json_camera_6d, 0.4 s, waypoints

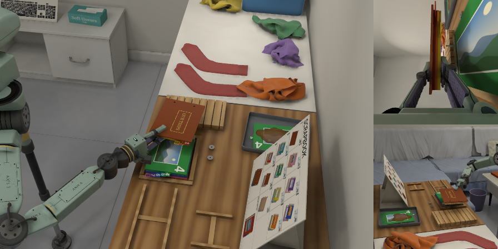R -91 27 1591, 71 -47 52, -3 73 69, 18. Base. Camera 1191, 1 -74 -68
{"arm": {"position": [-0.091, 0.027, 1.591], "rotation": [0.700, 0.503, -0.507, -0.026, 0.728, 0.686], "gripper": 0.018}, "base": [0.000, 0.000, 0.000]}

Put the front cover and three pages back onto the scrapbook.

{"arm": {"position": [-0.100, 0.091, 1.530], "rotation": [0.760, 0.463, -0.456, -0.016, 0.715, 0.699], "gripper": 0.000}, "base": [0.000, 0.000, 0.000]}
